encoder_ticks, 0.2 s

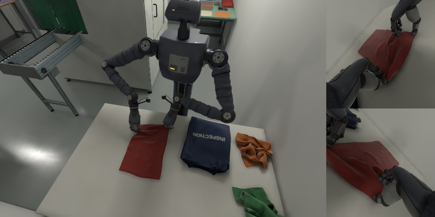R joints 39 61 -80 122 13 -43 57, 429 -173 841, 10 5 -99, 88 47 12, 40, tips 15 20 124, 22 75 125, 4 74 125, -12 75 122, -27 77 109. L joints 46 28 -96 126 7 -90 86, 351 17 851, 0 0 -100, -98 21 0, 0, tips 16 -38 125, 22 -52 126, 7 -50 126, -12 -47 122, -27 -49 109. Torso joints 757. Base. Camera 955 220 1767, -61 -24 -75, -36 93 -1
2488,2743,1139,3435,2191,1562,2702,40,15,20,124,22,75,125,4,74,125,-12,75,122,-27,77,109,2576,2363,959,3479,2122,1022,3030,0,16,-38,125,22,-52,126,7,-50,126,-12,-47,122,-27,-49,109,757,0,0,2048

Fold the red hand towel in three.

2427,2756,1169,3437,2077,1605,2762,40,15,19,124,21,76,125,4,74,126,-12,75,122,-27,76,110,2576,2364,959,3478,2123,1022,3030,0,20,-76,106,19,-31,116,5,-39,120,-12,-47,122,-28,-50,109,757,0,0,2048
